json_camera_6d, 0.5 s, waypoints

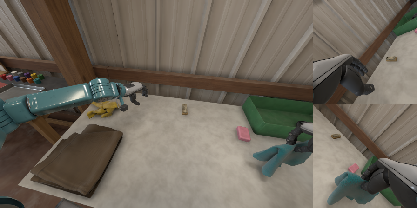R 471 147 414, 1 72 70, 17 -69 70, 4, tips 9 40 123, 21 56 125, 5 62 126. L -74 -25 604, 22 49 84, -57 77 -29, 39, tips 15 -20 124, 21 -74 125, 4 -74 125. Base. Head 18 42. Camera 579, 0 -74 -67
{"right": {"position": [0.471, 0.147, 0.414], "rotation": [-0.986, -0.107, 0.130, 0.168, -0.690, 0.704], "gripper": 0.004, "thumb": [0.009, 0.040, 0.123], "index": [0.021, 0.056, 0.125], "middle": [0.005, 0.062, 0.126]}, "left": {"position": [-0.074, -0.025, 0.604], "rotation": [0.791, 0.414, -0.451, -0.569, 0.768, -0.294], "gripper": 0.039, "thumb": [0.015, -0.020, 0.124], "index": [0.021, -0.074, 0.125], "middle": [0.004, -0.074, 0.125]}, "base": [0.000, 0.000, 0.000], "head": [0.314, 0.734]}

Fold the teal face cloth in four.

{"right": {"position": [0.536, 0.152, 0.408], "rotation": [-0.881, -0.315, 0.353, 0.472, -0.633, 0.613], "gripper": 0.000, "thumb": [0.017, 0.057, 0.117], "index": [0.020, 0.045, 0.120], "middle": [0.005, 0.055, 0.123]}, "left": {"position": [-0.074, -0.025, 0.604], "rotation": [0.791, 0.414, -0.451, -0.569, 0.768, -0.294], "gripper": 0.039, "thumb": [0.015, -0.020, 0.125], "index": [0.021, -0.074, 0.125], "middle": [0.004, -0.074, 0.125]}, "base": [0.000, 0.000, 0.000], "head": [0.312, 0.734]}
